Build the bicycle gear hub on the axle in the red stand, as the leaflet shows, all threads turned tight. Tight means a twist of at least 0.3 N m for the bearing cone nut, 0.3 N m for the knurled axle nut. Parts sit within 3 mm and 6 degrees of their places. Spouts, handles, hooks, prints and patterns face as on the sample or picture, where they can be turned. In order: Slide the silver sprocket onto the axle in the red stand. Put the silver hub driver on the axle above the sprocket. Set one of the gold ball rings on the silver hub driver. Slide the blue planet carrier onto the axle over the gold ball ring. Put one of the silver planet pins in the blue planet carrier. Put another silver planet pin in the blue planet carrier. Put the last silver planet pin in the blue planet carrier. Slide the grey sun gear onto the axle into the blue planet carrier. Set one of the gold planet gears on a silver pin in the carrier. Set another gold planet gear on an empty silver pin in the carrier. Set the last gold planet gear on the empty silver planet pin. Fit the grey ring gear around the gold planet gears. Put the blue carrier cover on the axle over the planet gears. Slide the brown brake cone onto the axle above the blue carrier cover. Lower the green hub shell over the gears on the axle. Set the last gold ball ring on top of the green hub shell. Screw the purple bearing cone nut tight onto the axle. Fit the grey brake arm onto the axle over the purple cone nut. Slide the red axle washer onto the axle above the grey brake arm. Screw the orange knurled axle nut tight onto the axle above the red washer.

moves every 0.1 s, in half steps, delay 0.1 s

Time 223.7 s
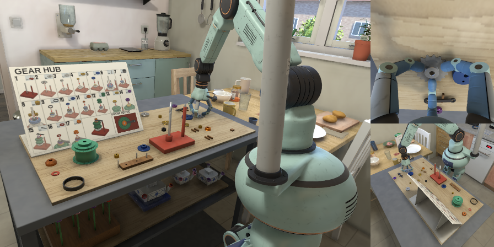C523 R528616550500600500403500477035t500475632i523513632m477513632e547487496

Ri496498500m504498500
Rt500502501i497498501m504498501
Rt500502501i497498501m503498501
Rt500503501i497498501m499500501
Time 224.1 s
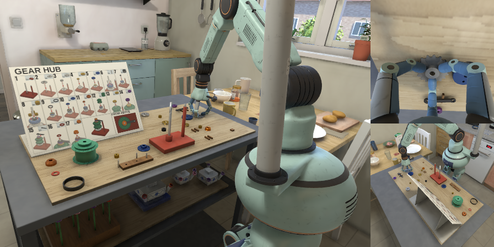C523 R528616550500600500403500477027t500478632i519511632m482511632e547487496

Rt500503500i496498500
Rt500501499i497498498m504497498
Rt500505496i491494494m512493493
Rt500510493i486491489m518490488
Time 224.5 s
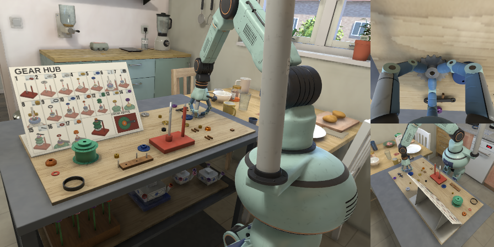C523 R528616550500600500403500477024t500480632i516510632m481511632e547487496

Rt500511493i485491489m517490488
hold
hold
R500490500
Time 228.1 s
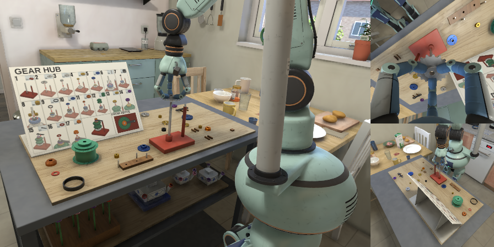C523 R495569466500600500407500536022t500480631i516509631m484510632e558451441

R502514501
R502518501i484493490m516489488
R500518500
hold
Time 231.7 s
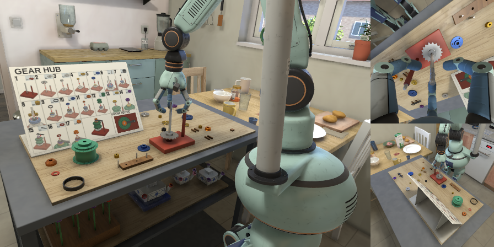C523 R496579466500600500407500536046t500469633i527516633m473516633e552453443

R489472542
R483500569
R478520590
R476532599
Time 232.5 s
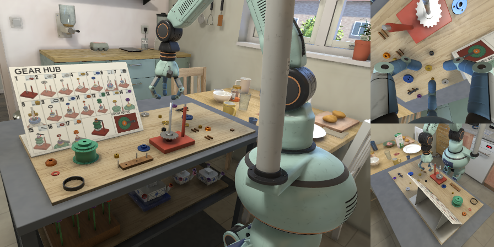C523 R488579496500600499407501536047t500469633i527516633m473516633e542460456

R467546594
R464548592
R458550590
R453550586
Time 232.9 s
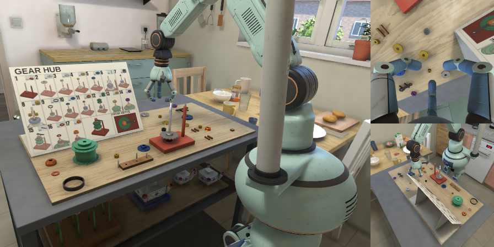C523 R481589516501600499407501536047t500469633i527516633m473516633e532473470

R447550581
R442544569
R442538553
R449526534
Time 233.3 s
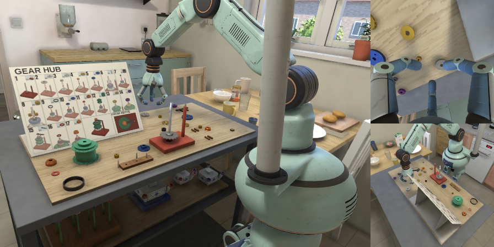C523 R470599534501600499407501536047t500469633i527516633m473516633e523491482

R463514517
R482504506
hold
hold
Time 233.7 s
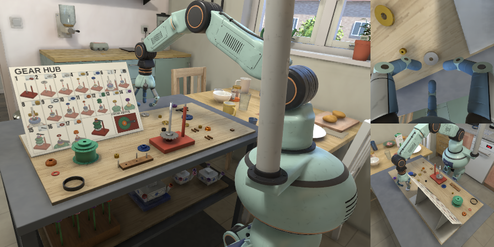C523 R462603538500600500407501536047t500469633i527516633m473516633e518500485

hold
hold
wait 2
R503510497
R504522495
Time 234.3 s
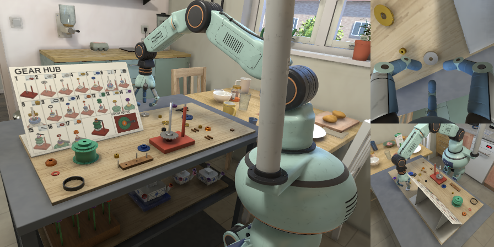C523 R462603538500600500407500536047t500469633i527516633m473516633e518500485

R504538495
R503548497
R501546498
R500536500
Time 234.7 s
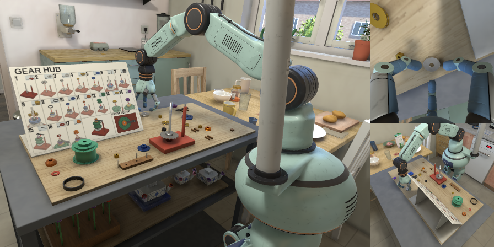C523 R463610538500600500407500536047t500469633i527516633m473516633e517503485

R500526500
R501522498
hold
R500504500
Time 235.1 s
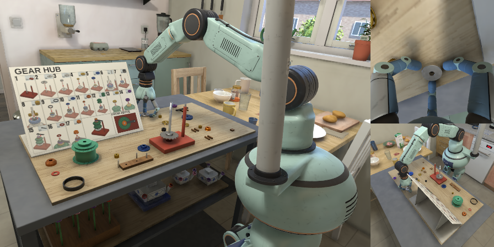C523 R463616537500600500407500536047t500469633i527516632m473516632e516507487

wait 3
Rt500504500i496498500m504498500
hold
Rm504498500
Rt500506500i496498500m504498500
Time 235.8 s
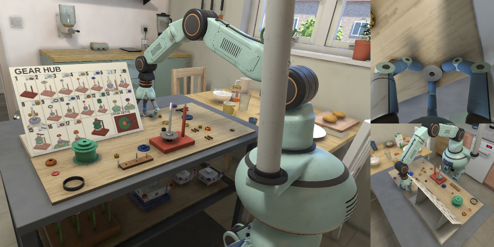C523 R463616537500600500407500536041t500471632i525514632m475514632e516507487

Ri496498500m504498500
Ri496498500m504498500
Rt500499500i500499500m500499500
Rt500504497i494496496m507496496
Rt500509495i487492492m513492492
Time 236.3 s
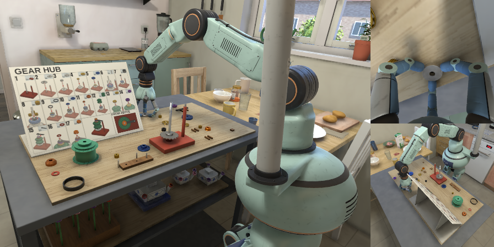C523 R463616537500600500407500536036t500474632i522513632m477513633e516507487

Rt500513493i483490488m518490488
Ri484491490m516491490
hold
hold
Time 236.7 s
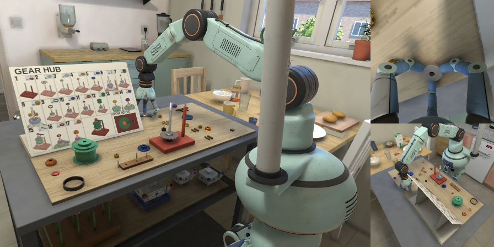C523 R463617537500600500407500536033t500475631i521512631m479512631e516507487

R500488500
R504474498
R520454485
R537440471
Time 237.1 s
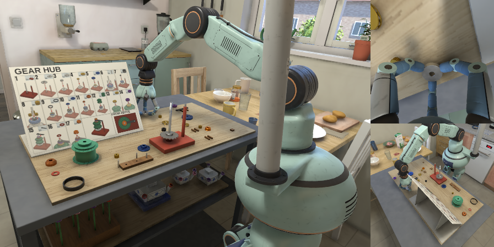C523 R464613537500600500407500536033t500475632i521512631m479512631e517505486

R549432452
R556434440
R554436433
R549436427
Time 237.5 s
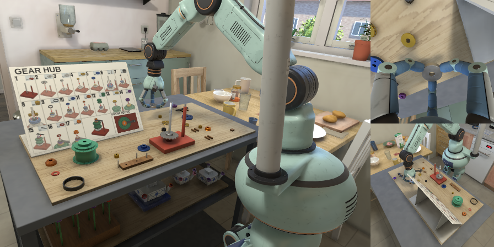C523 R475599526499600501407499536033t500475632i521512631m479512631e524486479

R545438423
R541440418
R537444414
R535446410m515490490
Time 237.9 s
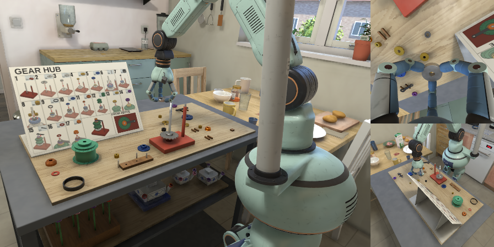C523 R484586509499600501407499536033t500475632i521512631m479512631e534469466

R530450409
R526454405
R522460400
R519466400
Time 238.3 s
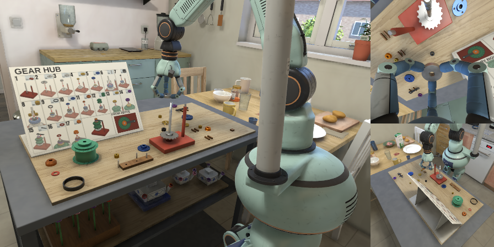C523 R491575489500600501407499536033t500475632i521512631m479512631e545457453

R516476405
R514486413
R510496436
R506502461
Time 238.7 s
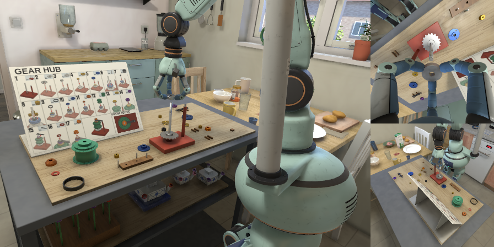C523 R494571470500600501407499536033t500475632i521512631m479512631e555452443

R502502481
hold
R500500500m514490491
hold
hold
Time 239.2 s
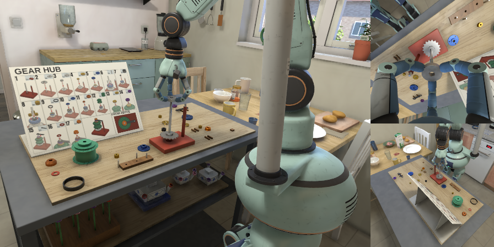C523 R495571466500600500407500536033t500475632i521512631m479512631e556451441

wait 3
R500502500
R503506500
R503508500
R500508500
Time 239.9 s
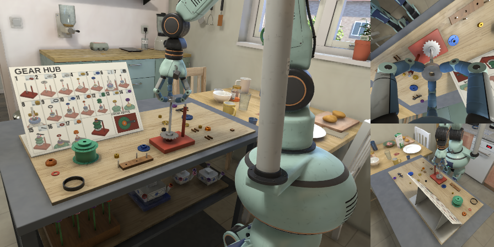C523 R495572466500600500407500536033t500475632i521512631m479512631e556451441

R500510500i485490491
R500514500
hold
hold
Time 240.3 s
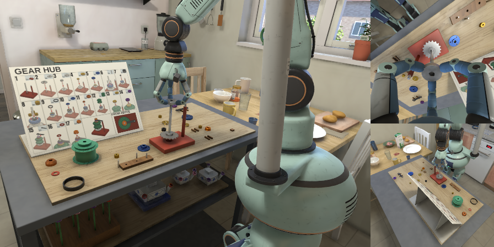C523 R495574466500600500407500536033t500475632i521512631m479512631e554452442

hold
R500510500
R500524500
R500544500
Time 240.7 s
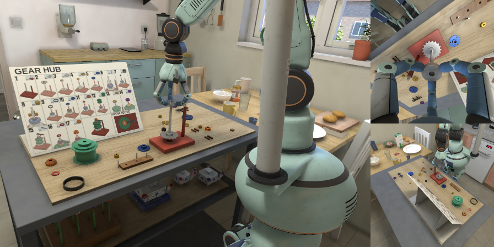C523 R495575466500600500407500536033t500475632i521512632m479512631e554452442

R500560500
R500566500
R500564500
R500548500
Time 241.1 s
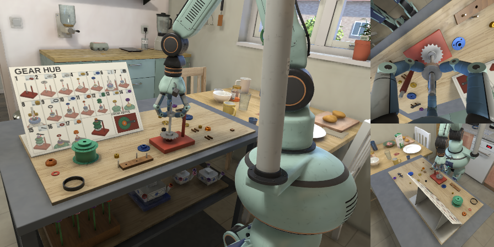C523 R495587466500600500407500536033t500475632i521512632m479512631e545456446

R501530498
R501512498
hold
hold
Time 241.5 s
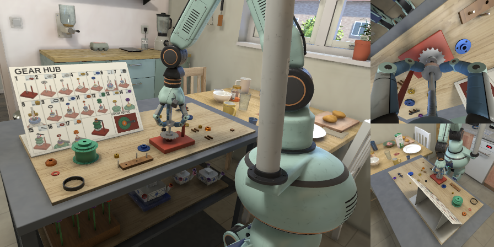C523 R495595466500600500407500536033t500475632i521512632m479512631e540459449

Rt500507496i492494495m508495496
Rt500499500i499500500m501500500
Rt500498500i502501500m498501500
Rt500496500i503502500m497502500
Rt500496500i503502500m497502500
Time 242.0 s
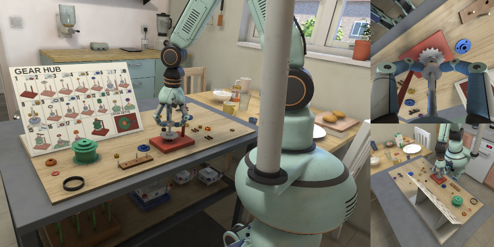C523 R495595466500600500407500536036t500473632i522513632m478512632e540459449

R500502500
Ri503501500m498501500
Ri502501500m498501500
R500500500
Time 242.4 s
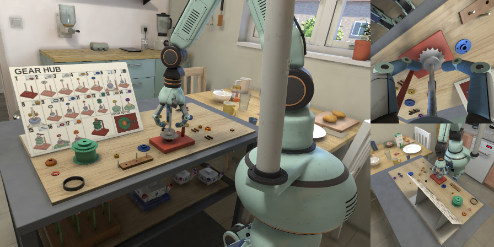C523 R495595466500600500407500536043t500469632i525514632m475514632e540459449

hold
hold
R500488500
R500470500
R500444500
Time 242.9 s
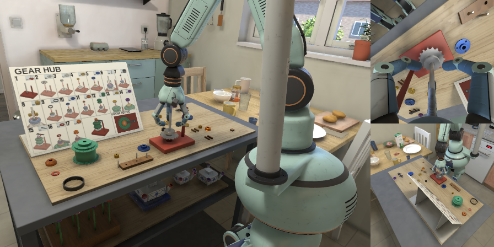C523 R495593466500600500407500536045t500469632i526515632m473515632e541458448

R500420500t500499501
R502406501t500502500i496498499m504498499
R499404504t500501500i499500500m501500500
R490432518t500504499i494497498m506497498
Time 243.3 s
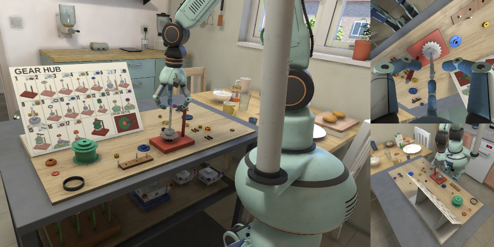C523 R495575466500600500407500536043t500470633i525514632m475514632e552452443

R479466535t500501500i501501501m499501501
R472510557498500499500
R472542575
R477562585
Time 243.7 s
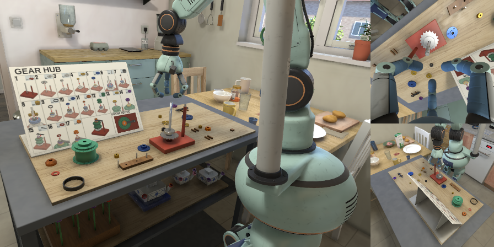C523 R491571475500600499407501536041t500471632i524514632m475514632e553452444

R485568585t500499500
R492570586
R496568587
R499568587
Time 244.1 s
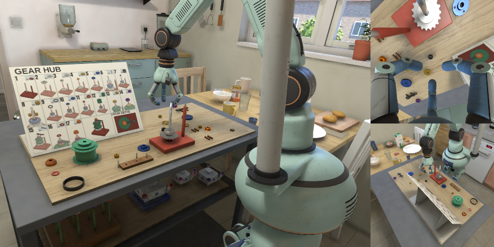C523 R488585494501600499407501536043t500470632i525515633m474515633e540461456

R502566587
R506562582
R505554573
R504538552
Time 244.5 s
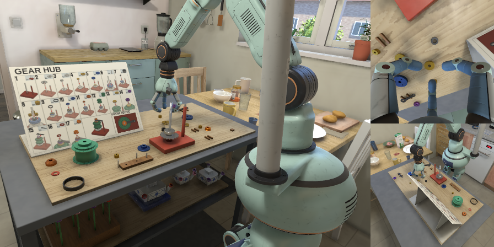C523 R488599512500600499407501536043t500470632i525515633m474515633e533472470

R505524532
R501510514
hold
R500500500
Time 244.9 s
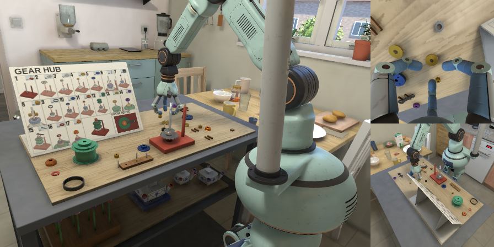C523 R489604518500600499407500536043t500470632i525515633m474515633e531477475

hold
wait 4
R502508501
R502520501
R502536501
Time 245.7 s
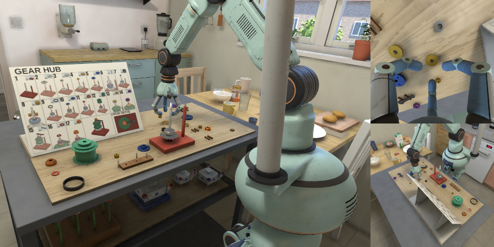C523 R489605518500600499407500536043t500470632i525515633m474515633e531478476

R500544500502500501500
R500542500
R500534500
R500526500
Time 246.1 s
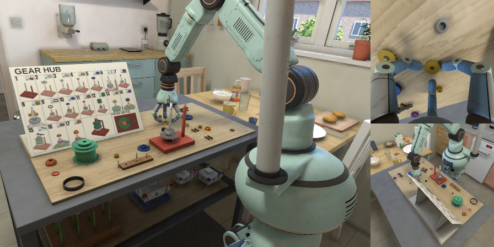C523 R489614518500600500407500536043t500470632i525515633m474515633e528482478

R500518500
R500510500
hold
Rt500506501i496498501m504498501
